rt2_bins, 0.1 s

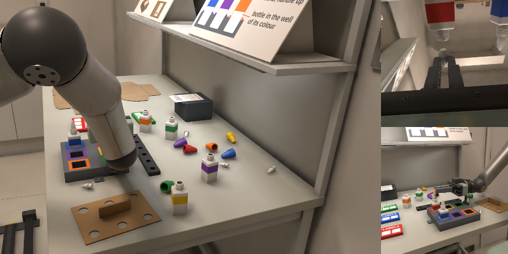R 420 203 119, 0 100 4, -100 0 -1, 10. Base. Camera 292 -695 465, 37 84 -39, 92 -38 5

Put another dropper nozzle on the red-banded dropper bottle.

0 128 128 128 128 128 128 243 128 128 128
